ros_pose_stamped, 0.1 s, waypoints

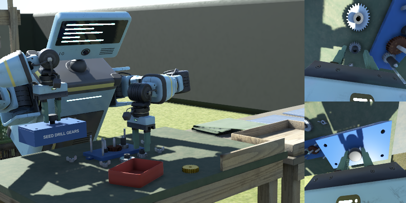R 387 -276 179, -1 1 -100, -1 -100 -1, 35. L 497 35 39, 0 1 -100, -100 0 0, 52. Base. Camera 1897 -1135 490, -74 65 -15, 66 75 -2
right_pose: {position: {x: 0.3874, y: -0.2760, z: 0.1791}, orientation: {x: -1.000, y: 0.005, z: 0.006, w: 0.007}}
right_gripper: {position: 0.0351}
left_pose: {position: {x: 0.4974, y: 0.0354, z: 0.0393}, orientation: {x: -0.707, y: 0.707, z: 0.002, w: 0.003}}
left_gripper: {position: 0.0519}
base: {forward: 0.0000, left: 0.0000, turn_left: 0.000}

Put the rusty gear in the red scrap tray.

right_pose: {position: {x: 0.3870, y: -0.2758, z: 0.1814}, orientation: {x: -1.000, y: 0.002, z: 0.007, w: 0.006}}
right_gripper: {position: 0.0252}
left_pose: {position: {x: 0.4820, y: 0.0299, z: 0.0928}, orientation: {x: -0.706, y: 0.708, z: 0.002, w: 0.001}}
left_gripper: {position: 0.0719}
base: {forward: -0.0002, left: 0.0000, turn_left: 0.000}
